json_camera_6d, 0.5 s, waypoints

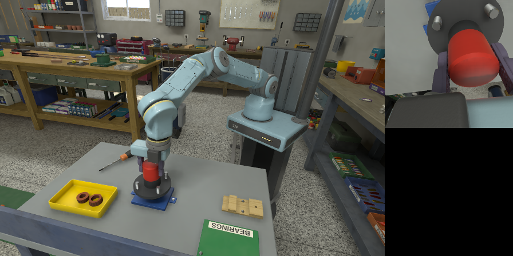R -98 128 602, -5 90 44, -97 -15 18, 50. Camera 505, 3 -89 -46
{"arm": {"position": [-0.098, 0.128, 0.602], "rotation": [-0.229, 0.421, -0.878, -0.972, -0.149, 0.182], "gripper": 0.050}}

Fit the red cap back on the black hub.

{"arm": {"position": [-0.099, 0.150, 0.613], "rotation": [-0.227, 0.432, -0.873, -0.973, -0.138, 0.184], "gripper": 0.041}}
